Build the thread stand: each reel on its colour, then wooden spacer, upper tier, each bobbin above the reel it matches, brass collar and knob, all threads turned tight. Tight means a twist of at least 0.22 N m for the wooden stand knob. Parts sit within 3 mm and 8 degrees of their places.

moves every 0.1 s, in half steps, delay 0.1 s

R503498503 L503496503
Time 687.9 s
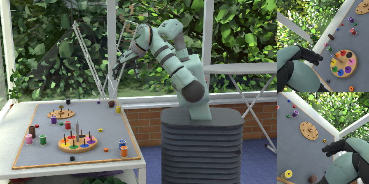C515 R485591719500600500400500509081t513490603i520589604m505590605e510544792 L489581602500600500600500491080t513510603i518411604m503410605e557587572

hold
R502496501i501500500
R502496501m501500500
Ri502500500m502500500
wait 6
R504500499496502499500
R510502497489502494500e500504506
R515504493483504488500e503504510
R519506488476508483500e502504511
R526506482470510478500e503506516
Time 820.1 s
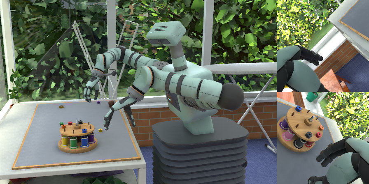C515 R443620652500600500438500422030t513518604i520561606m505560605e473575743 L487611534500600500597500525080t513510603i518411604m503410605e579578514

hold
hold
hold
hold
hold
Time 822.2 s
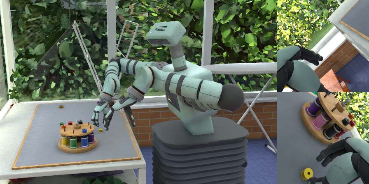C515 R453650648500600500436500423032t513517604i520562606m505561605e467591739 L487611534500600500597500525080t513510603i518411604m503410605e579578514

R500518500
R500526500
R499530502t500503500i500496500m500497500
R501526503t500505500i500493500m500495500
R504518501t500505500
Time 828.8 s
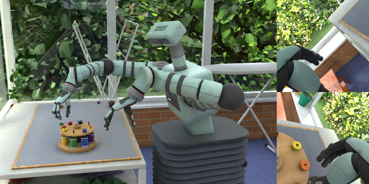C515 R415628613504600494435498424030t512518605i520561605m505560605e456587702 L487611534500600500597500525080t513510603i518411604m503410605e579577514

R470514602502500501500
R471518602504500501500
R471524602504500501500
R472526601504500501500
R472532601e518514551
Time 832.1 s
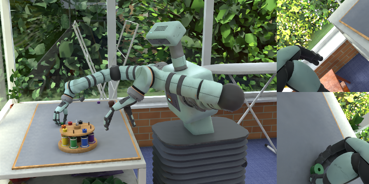C515 R398658670500600500435500424017t513523605i520552606m505552605e466603736 L487611534500600500597500525080t513510603i518411604m503410605e579578514

R502496501t500507498i500498499m500499499
R503482499t501511497i499497498m500497498
R505464491t501514496i499495498m500495498
R516444468t501508497i499496498m500496498
R527432442
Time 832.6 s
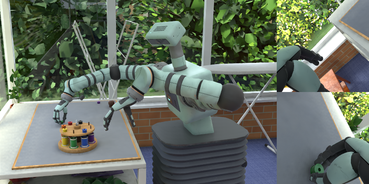C515 R398655669500600500435500424014t513525605i520551605m505552605e466601736 L487611534500600500597500525080t513510603i518411604m503410605e579578514

R535432426t501508498m500495498e482462468
R538438418502500501500t501510498
R538444414t501511497i499495499
R538448412m500495498
R541452411
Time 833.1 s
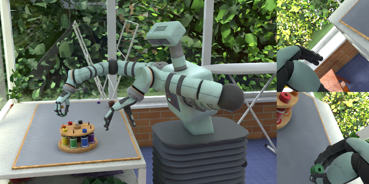C515 R406638649500600501435500424014t513525605i520551605m505552605e462591728 L487611534500600500597500525080t513510603i518411604m503410605e579578514

R542456409
R542460409
R542462407
R542466407
R545472406
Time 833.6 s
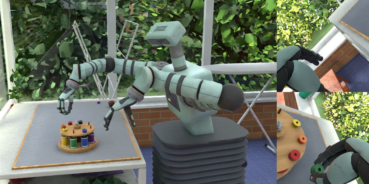C515 R417627623500600501435501424014t513525604i520551605m505552605e457585710 L487611534500600500597500525080t513510603i518411604m503410605e579578514

R545480406
R543488405e506488413
R541508411e510498414
R537526422
R524534451
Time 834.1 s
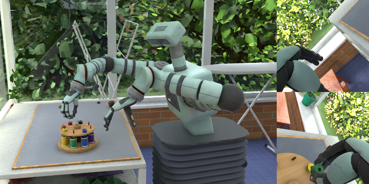C515 R429624596500600501435501424014t513525604i520551605m505552605e458581687 L487611534500600500597500525080t513510603i518411604m503410605e579578514

R511534481
R503520497
hold
hold
hold
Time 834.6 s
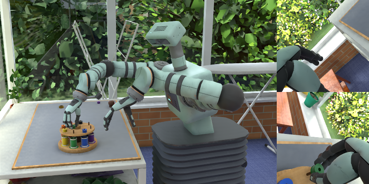C515 R432631588500600501435500424014t513525604i520551605m505552605e459585680 L487611534500600500597500525080t513510603i518411604m503410605e579578514

hold
R501496504
R500496506
hold
hold
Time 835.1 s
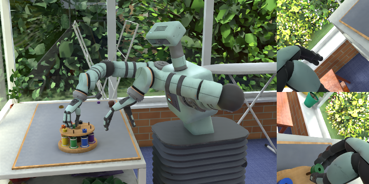C515 R432631589500600501435500424014t513525604i520551605m505552605e459585680 L487611534500600500597500525080t513510603i518411604m503410605e579578514

hold
R504500501
R506506500
R506510502
R503514503
R501520503
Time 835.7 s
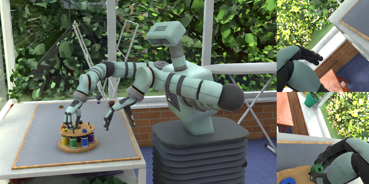C515 R432633588500600501435500424014t513525604i520551605m505552605e459586680 L487611534500600500597500525080t513510603i518411604m503410605e579578514

R503522503
R503512503
hold
hold
hold
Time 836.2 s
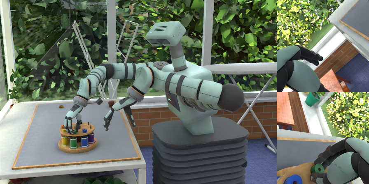C515 R432637588500600501435500424014t513525604i520551605m505552605e459589680 L487611534500600500597500525080t513510603i518411604m503410605e579578514

R501496503t501508498i499496499
R501494503t500503499i500499499m500498499
Rt500499500i500501500m500501500
Rt500499500i500501500m500502500
Rt500498500i500502500m500502500
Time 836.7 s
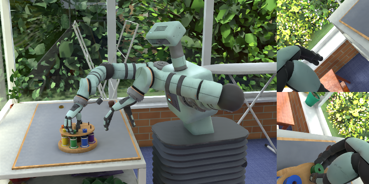C515 R432637588500600501435500424015t513524604i520552605m506552605e459589680 L487611534500600500597500525080t513510603i518411604m503410605e579578514

R501494503t500498500i500503500m500502500
R501482503t500495500i500507500m500506500
R501464509500502500500i500507500m500506500
R503446533500510500500
R503436561500516500500
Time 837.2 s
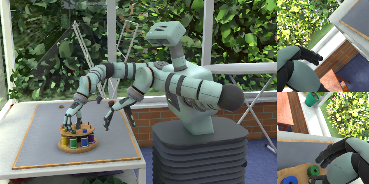C515 R432633589500600500435500424026t513520605i520558606m506558605e459586681 L487611534500600500597500525080t513510603i518411604m503410605e579578514

R502444584500516500500
R502462601500516500500t500498500i500502500m500502500
R501474609500518500500e503472592
R501482609501516498500i500501500e510474591
R501488609501516498500
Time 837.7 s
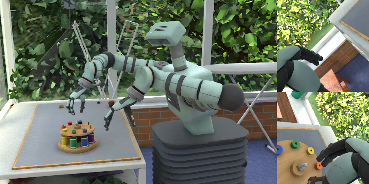C515 R432621612499600500424499435031t513518604i520561605m506561605e458576702 L487611534500600500597500525080t513510603i518411604m503410605e579578514

R503492610501516498500
R502498611503514499500
R502500611503514499500
R502502611501514498500
R502504611500514500500
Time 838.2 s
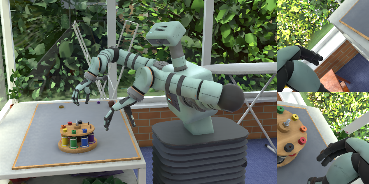C515 R433620641499600500416499446032t513517604i520562605m506562605e465573728 L487611534500600500597500525080t513510603i518411604m503410605e579578514

R500504611502514501500
R500506611503514499500
R503508610501514498500
R503510610501514498500
R502510607501514498500
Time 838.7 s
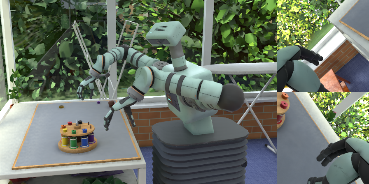C515 R433622671499600500409499458032t513517604i520562605m506562605e481574752 L487611534500600500597500525080t513510603i518411604m503410605e579578514

R502510607500514500500
R502512607502514501500
R502514607502512501500
R502516607500512500500
R502516605501514498500
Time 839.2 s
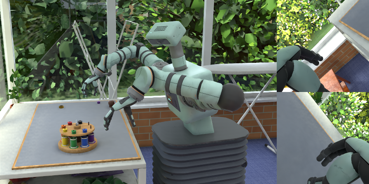C515 R433626701499600500405499470032t513517604i520562605m506562605e503572766 L487611534500600500597500525080t513510603i518411604m503410605e579578514

R502516605503514499500
R502518605502514501500e549498511
R500520604500514500500
R501522603500514500500
R503524603502516501500
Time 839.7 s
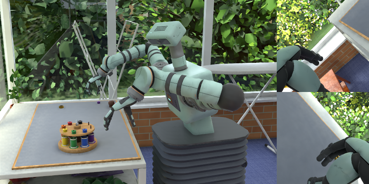C515 R433632731500600500402500483032t513517604i520562605m506562605e520571770 L487611534500600500597500525080t513510603i518411604m503410605e579578514

R503524603502516501500
R502528601500514500500
R502532601500516500500e503508503
R501538596502518501500
R503540586502518501500
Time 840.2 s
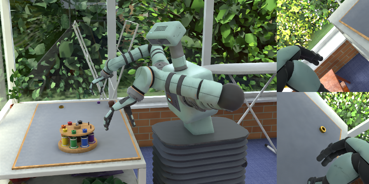C515 R434641759500600499400500497032t513517604i520562605m506562605e525570770 L487611534500600500597500525080t513510603i518411604m503410605e579578514

R502536558500514500500
R502528530500510500500
R502514511
R502502501502502501500
hold
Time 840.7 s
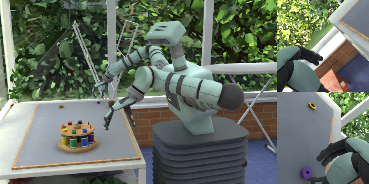C515 R434650773500600499400500508032t513517604i520562605m506562605e522571770 L487611534500600500597500525080t513510603i518411604m503410605e579578514

hold
R502496501
hold
R501502498
R499510496
R501520496
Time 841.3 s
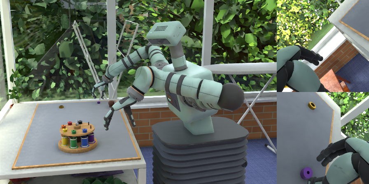C515 R434651773500600500400500509032t513517604i520562605m506562605e522571770 L487610534500600500597500525080t513510603i518411604m503410605e579578514

R501528498
R500528500t500505500i500494500m500495500
R502520501
R503510499t500505500i500494500m500495500
R503502499t500505500i500494500m500495500
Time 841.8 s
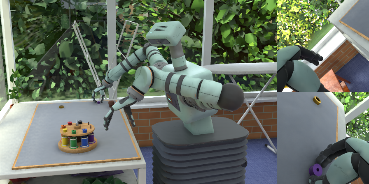C515 R433658773500600500400500509024t513521604i520557606m506558605e518572770 L487611534500600500597500525080t513510603i518411604m503410605e579578514

Rt500504500i500494500m500495500
Rt500504500i500494500m500495500
Rt500502500m500494500
Rt500499500i500499500m500494500
Rt500502499i499498499m500499499
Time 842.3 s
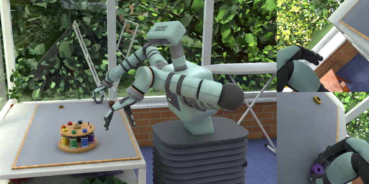C515 R433658772500600500400500509016t513523605i521552606m506551606e517573770 L487611534500600500597500525080t513510603i518411604m503410605e579578514

R503490497t500507499i499495499m500499499
R503478491500498500500t501512497i499494498m500498498
R503466467500496500500t501511498
R506460432500496500500
R507460409500496500500m499496498
